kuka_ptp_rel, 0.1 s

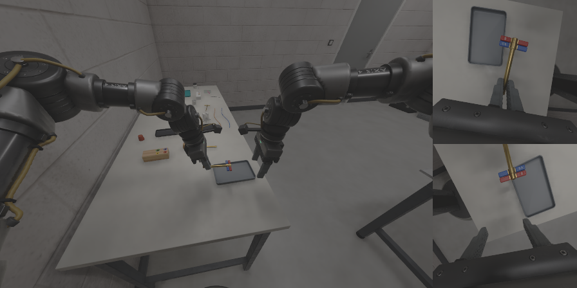R joints 119 26 -108 112 -69 23 87, 487 -149 999, 1 12 -99, 100 0 1, 72. L joints 113 15 -109 100 -55 20 94, 519 31 968, 1 -30 -95, -100 -6 1, 9. Torso joints 668. Base. Camera 136 0 1376, 78 0 -62, -1 -100 0

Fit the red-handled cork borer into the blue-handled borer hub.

R: PTP_REL {A1 0.74, A2 2.39, A3 -0.79, A4 0.41, A5 -0.66, A6 0.34, A7 -2.26}
L: PTP_REL {A1 -1.43, A2 -2.66, A3 -0.36, A4 -4.96, A5 0.78, A6 0.29, A7 -0.39}
L: GRIP(0.0)
